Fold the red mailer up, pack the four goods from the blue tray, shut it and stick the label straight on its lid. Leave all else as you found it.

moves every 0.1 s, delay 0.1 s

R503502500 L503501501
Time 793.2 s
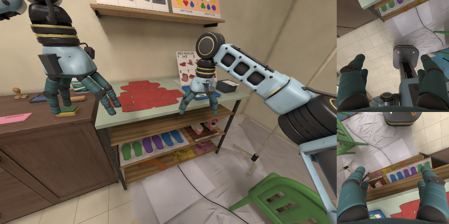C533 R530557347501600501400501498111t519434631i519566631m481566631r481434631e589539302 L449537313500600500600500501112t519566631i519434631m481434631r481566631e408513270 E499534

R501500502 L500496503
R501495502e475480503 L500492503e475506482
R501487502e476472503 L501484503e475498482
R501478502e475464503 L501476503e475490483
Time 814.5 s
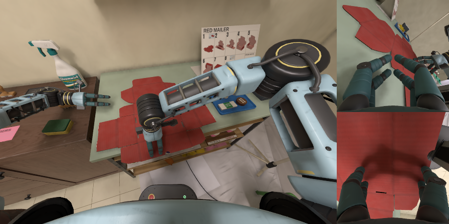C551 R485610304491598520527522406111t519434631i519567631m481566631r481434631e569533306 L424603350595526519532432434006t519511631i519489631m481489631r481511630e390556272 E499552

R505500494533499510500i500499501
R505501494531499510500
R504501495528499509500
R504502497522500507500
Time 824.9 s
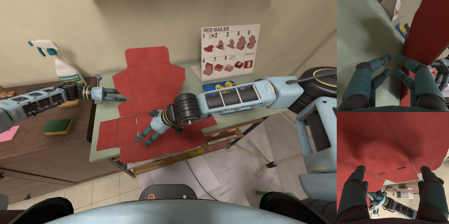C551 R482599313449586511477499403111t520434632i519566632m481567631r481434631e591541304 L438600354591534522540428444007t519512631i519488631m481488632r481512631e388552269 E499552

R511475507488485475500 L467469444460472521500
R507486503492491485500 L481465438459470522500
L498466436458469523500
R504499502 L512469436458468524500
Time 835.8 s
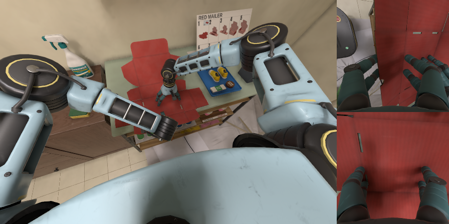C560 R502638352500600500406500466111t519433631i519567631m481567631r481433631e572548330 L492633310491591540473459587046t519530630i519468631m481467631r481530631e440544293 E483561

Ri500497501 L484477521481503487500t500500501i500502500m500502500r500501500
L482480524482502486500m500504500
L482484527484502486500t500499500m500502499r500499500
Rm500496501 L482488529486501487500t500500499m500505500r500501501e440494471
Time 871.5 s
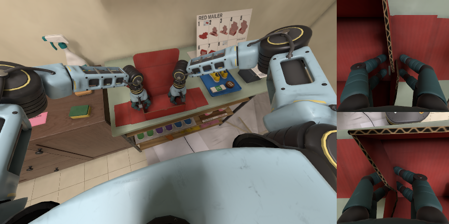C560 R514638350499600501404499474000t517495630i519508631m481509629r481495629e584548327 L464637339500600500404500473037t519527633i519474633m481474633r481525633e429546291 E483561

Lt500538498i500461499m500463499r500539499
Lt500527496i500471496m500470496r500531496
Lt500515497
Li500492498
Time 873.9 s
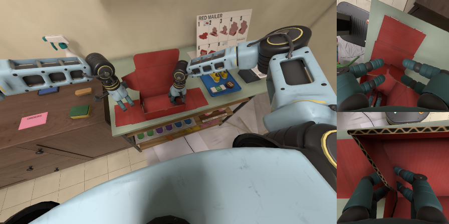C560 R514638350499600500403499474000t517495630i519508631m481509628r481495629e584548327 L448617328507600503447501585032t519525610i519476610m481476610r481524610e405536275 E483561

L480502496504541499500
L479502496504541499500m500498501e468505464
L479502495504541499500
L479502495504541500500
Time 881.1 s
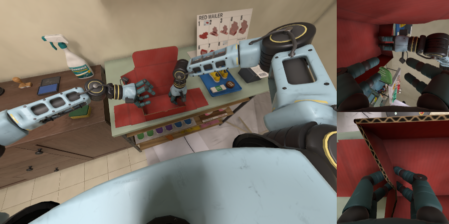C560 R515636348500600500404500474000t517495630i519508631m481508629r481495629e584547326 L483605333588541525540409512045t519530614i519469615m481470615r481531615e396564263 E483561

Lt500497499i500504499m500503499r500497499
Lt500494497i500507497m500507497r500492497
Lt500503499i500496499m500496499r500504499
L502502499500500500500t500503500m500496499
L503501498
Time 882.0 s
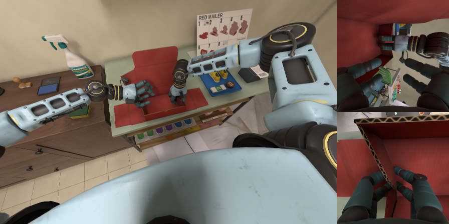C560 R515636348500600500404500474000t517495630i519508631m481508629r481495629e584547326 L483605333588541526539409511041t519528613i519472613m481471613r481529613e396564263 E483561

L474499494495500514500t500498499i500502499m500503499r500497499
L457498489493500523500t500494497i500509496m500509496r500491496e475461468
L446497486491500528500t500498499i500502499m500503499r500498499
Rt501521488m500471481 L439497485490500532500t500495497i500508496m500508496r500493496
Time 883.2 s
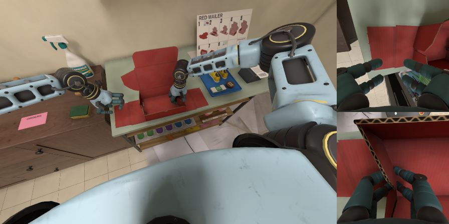C560 R515637348500600500404500474000t517495630i519508631m481508629r481495629e584547326 L436626323522597506593477528036t519526611i519474611m481474611r481526611e394544262 E483561

L484555498496500515500
L494545499
L500536499
L502525500
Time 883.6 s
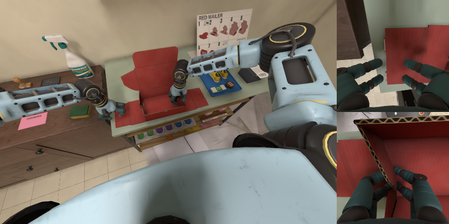C560 R515637348500600500404500474000t517495630i519508631m481508629r481495629e584547326 L431641323510599502595489529036t519526611i519474611m481474611r481526611e397549267 E483561

L503515500
hold
hold
hold
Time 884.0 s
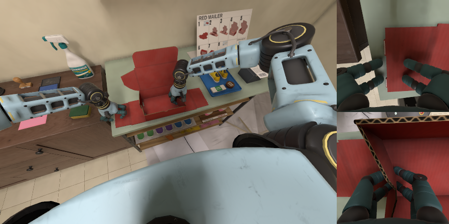C560 R515637349500600500404500474000t517495630i519508631m481508629r481495629e584547327 L431643323509600503595491529035t519526611i519475609m481475609r481526611e398550268 E483561

Li500498502m500498502
hold
Li500497502
L504505501i500497503m500497503
L506505502500500498500r500501500
L510505502500500497500i500496503
Rt502520488m500471480 L513505503501500496500m500497503
L514505503501500496500i500497503m500497503
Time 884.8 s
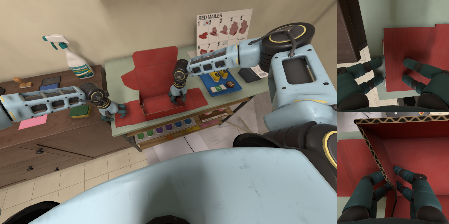C560 R515637349500600500404500474000t517495630i519508631m481508629r481495629e584547327 L432643324510599503595490529036t519526611i519474610m481474610r481526611e398550269 E483561

L513506503
Li500497503m500497503
hold
hold
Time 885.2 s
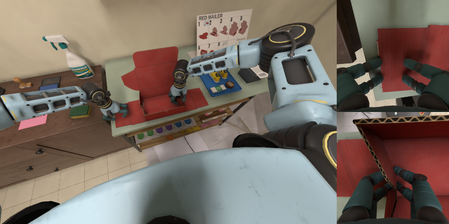C560 R515637349500600500404500474000t517495630i519508631m481508629r481495629e584547327 L434643324511599504595488529037t519526611i519473611m481473611r481526611e399551269 E483561

hold
L506505500500501496500
L506501500501501494500
L507497500502500491500
L507492501503500488500
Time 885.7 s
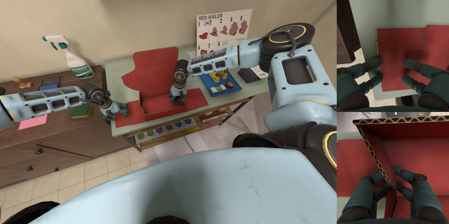C560 R515637349500600500404500474000t517495630i519508631m481508629r481495629e584547327 L435642324515599505595484528038t519526611i519472612m481472612r481526611e398551268 E483561

L508485501504500484500
L509478501505500481500i500501499m500501500
L511474502506500479500m500502498
L513473503506500479500i500503497
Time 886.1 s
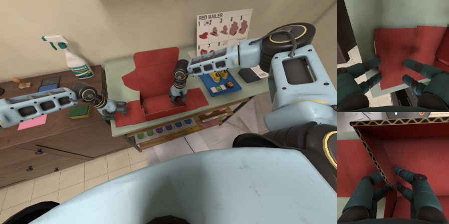C560 R515637349500600500404500474000t517495630i519507631m481508629r481495629e585547326 L436636324532594509590467528040t519526611i519470614m481470614r481526611e393551261 E483561

L512480503505500484500i500504497m500504497
Li500504496m500504496e488501477
hold
Li500503497m500503497
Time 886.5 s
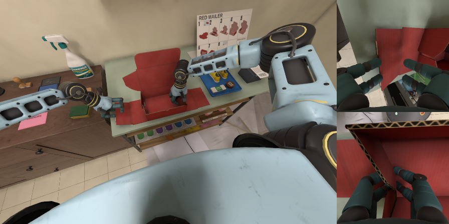C560 R516637349500600500404500474000t517494630i519507630m481508629r481495629e585547326 L438631325544589513585454526037t519526611i519473611m481473611r481526611e391551257 E483561

L508501501
L507502501
hold
hold
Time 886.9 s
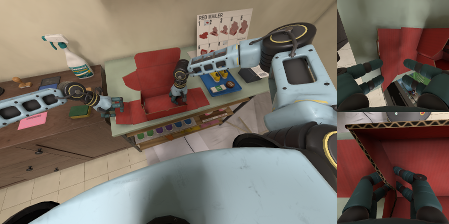C560 R516637349500600500404500474000t517494630i519507630m481508629r481495629e585547326 L438630325544589513585454526035t519526611i519475609m481475609r481526611e391550257 E483561

R500504500 L508502502i500499501m500500501
R501506501 L509501502500501498500m500499501
R501510501 L510499503
R501512501 L511498503501501497500i500499501m500499501
L515495505502500494500i500499501m500499501
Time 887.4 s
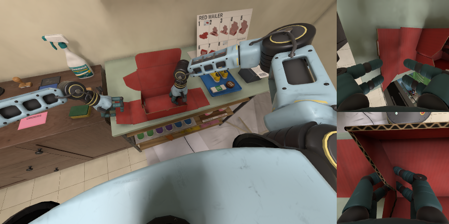C560 R516637349500600500404500474000t517494630i519507630m481508628r481495629e585547327 L439629326545588513585453525035t519526611i519475610m481474610r481526611e391551258 E483561

R501512501t501522487m500473483 L519492506502500491500
L522490507503500489500i500499502m500499502
L524491507502500489500i500498502m500498502
L521495506m500498503
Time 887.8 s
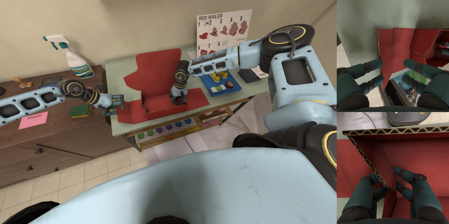C560 R516638350500600501404500474000t517494630i519507630m481508628r481495629e585548328 L442625328551584516581446524035t519526611i519475609m481475609r481526611e391551258 E483561

L514501504i500497503m500497503
L500510500499501501500i500496504m500496504
L487519497498501505500m500496505
R501511501 L478529494497501509500i500495505m500495505
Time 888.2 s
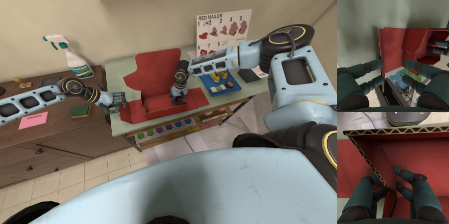C560 R515638350499600501404500474000t517494630i519507630m481508628r481495629e585548328 L443624328554583516579444524034t519526611i519476609m481476609r481526611e390552258 E483561

L476535493496500510500t500501501i500494506m500494506r500501501
L481538495496500511500m500495505
L488535497496500511500t500502501i500496503r500502501
L499526499498500509500t500501501i500501499m500501499r500501501
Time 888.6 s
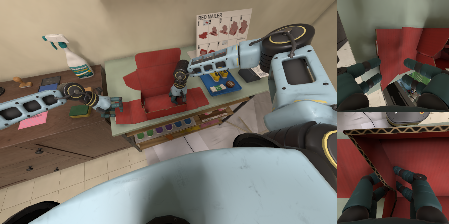C560 R515637349499600500404499474000t517494630i519507630m481508628r481495629e585547327 L436634325545589513585454525041t519527612i519470614m481470615r481527611e391553258 E483561

L508516502t500503503i500500499m500500499r500503503
L516507504500500501500
L518497506501500497500t500505504i500496502m500496502r500506504
R501508501 L517480506502500491500i500496503
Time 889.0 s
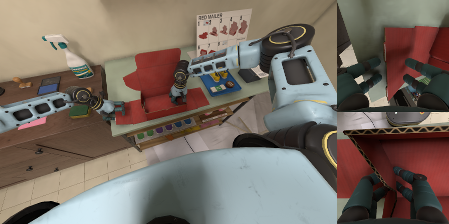C560 R515637349499600500404500474000t517494630i519507630m481508628r481495629e584547327 L437639325540591512587459526044t519530614i519470614m481470614r481530614e392554261 E483561

R502505501 L515465505503500487500t500505503i500495504m500495504r500505504
R502501501 L515456504504500485500r500503502
R502499501 L518455502504500486500t500505504i500495504m500495504r500505504
R502499501 L523457501504500487500t500503503m500496504e487495473
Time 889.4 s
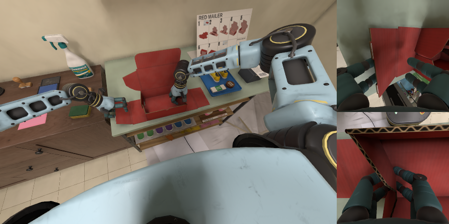C560 R516637349500600500404500474000t517494630i519507630m481508629r481495629e585547326 L442628327551585515581447524054t519535618i519465618m481465618r481535617e390553256 E483561

L528458500503500487500t500504505i500494508m500493508r500506508e488493474
L534457500504500485500t500505508i500494510m500493510r500505508
L540457501504500483500i500494510m500493510r500504508
L546458501505501481500t500503506i500497508m500496508r500503505
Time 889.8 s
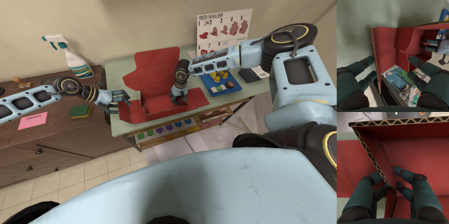C560 R516637349500600500404500474000t517494630i519507630m481508629r481495629e586547326 L450615327563576519573435522069t519541625i519456626m481456627r481541625e389551254 E483561

L552461503506501478500t500498498i500502502m500503498r500498497
L559470507506500476500t500496499i500509500m500508500r500495499
R501503501 L564482511506500475500t500493499i500515498m500513498r500490499
Rm500472481 L565500515506500478500t500494500i500514498m500512499r500491500
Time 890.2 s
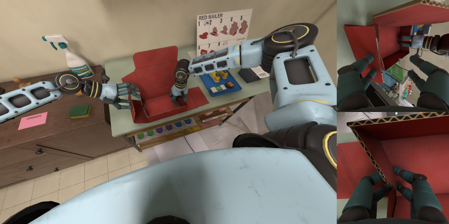C560 R516636349500600500404500473000t517494630i519507630m481508629r481495629e586547326 L466602328578558523556419516068t519540626i519456630m481458629r481540626e391554257 E483561

L561516516505500482500t500495499i500512497m500510498r500492499
L545519512t500496499i500508498m500507499r500493499
Lt500497499i500506498m500506498r500494498
L512508503t500497499i500504498m500505498r500495498
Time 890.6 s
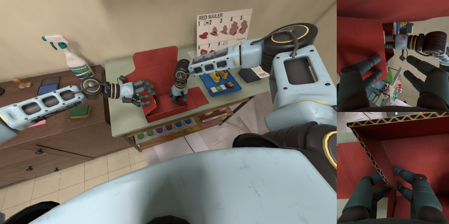C560 R516636349500600500404500473000t517494630i519507630m481508629r481495629e585547326 L483604332587542525541409511047t519534626i519470627m481469628r481530626e396563264 E483561

L505504501500499499500t500497499i500504499m500505498r500495498
Lt500497498i500504498m500505498r500495498
Lt500497498i500504498m500505498r500495498
Lt500497498i500504498m500505498r500496498
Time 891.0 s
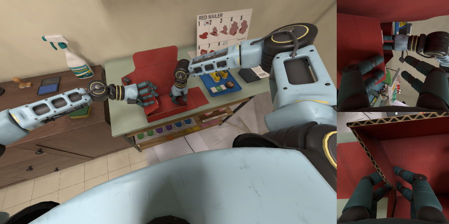C560 R516636349500600500404500473000t517494630i519507630m481508629r481495629e585547326 L484605333588541526539409511038t519530624i519476625m481475626r481525623e396564264 E483561

Lt500497498i500504498m500504497r500496497
Lt500497498i500503498m500504497r500496497
Lt500497498i500503498m500504497r500496497
Lt500497497i500503497m500504497r500496497
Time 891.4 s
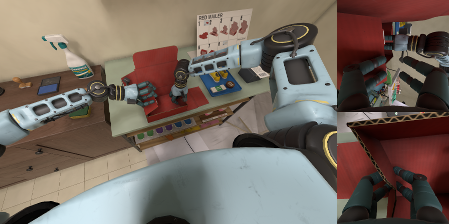C560 R516636349500600500404500473000t517494630i519507630m481508629r481495629e585547326 L484605333588541526539409511030t519526622i519480622m481480623r481520620e396564264 E483561

Lt500497497i500503497m500503497r500497497
Lt500497496i500504495m500504495r500495495
Lt500491487i500508483m500509482r500491485
Lt500506495i500485493m500488494r500512496
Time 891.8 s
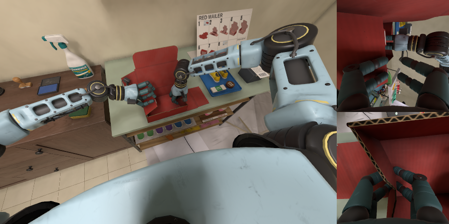C560 R516636349500600500404500473000t517494630i519507630m481508629r481495629e585547326 L484605333588541526539409511021t519522617i519485618m481484618r481516616e396564264 E483561

Li500480495m500485497
Lt500510502i500477499
Li500483499
Li500490500
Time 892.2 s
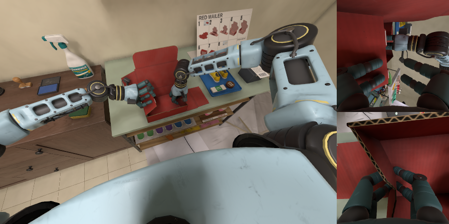C560 R516636349500600500404500473000t517494630i519507630m481508629r481495629e585547326 L485605333588541526539409511038t519528613i519474610m481474612r481527613e396564264 E483561

Li500495503m500497501
L498507497500498499500t500497497i500500499m500501497r500498497
L490516489500494497500
L480525483500493497500t500498499i500504498m500504498r500496498
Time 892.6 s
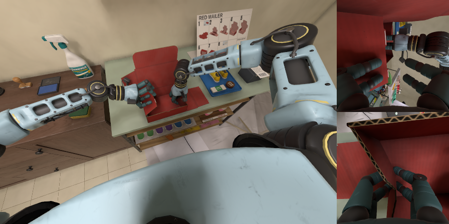C560 R516636349500600500404500473000t517494630i519507630m481508629r481495629e585547326 L484606332588540526539409512037t519527612i519474611m481473612r481527612e395565262 E483561

L470532482500494498500i500499501m500500501r500500499e477515447
L472533485499497502500t500506505i500492507m500492506r500506505
L481531491497499507500i500491507m500490507
L492525495495500512500t500510508i500483512m500481512r500512510
